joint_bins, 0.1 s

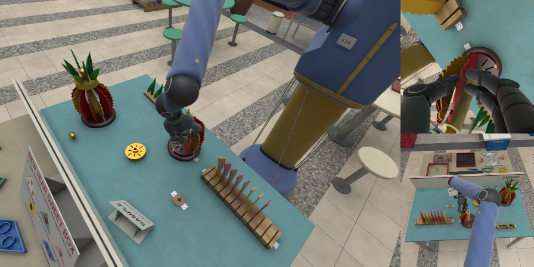R joints 105 25 -137 74 -74 41 168, 804 -324 169, -41 -1 -91, 71 -63 -32, 8, tips 0 -24 176, 15 7 175, -15 6 175. Torso joints 795. Base. Camera 1217 12 813, -55 -36 -76, -67 74 13

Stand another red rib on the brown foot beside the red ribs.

131 127 127 129 127 131 128 41 128 128 128 128 128 128 128 128 128 128 128 128 128
